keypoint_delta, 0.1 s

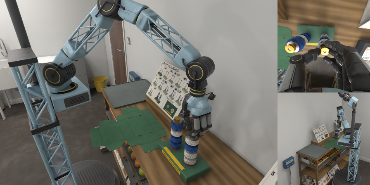R 213 502 606, -1 100 0, 43 0 -90, 22, tips 0 -21 175, 30 10 175, 0 25 179, -30 10 176. Base. Camera 740, -2 45 89, 100 5 0

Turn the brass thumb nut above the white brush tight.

R501500501518501490483500512t500512495i500500500m500483495r500500500 B500500500
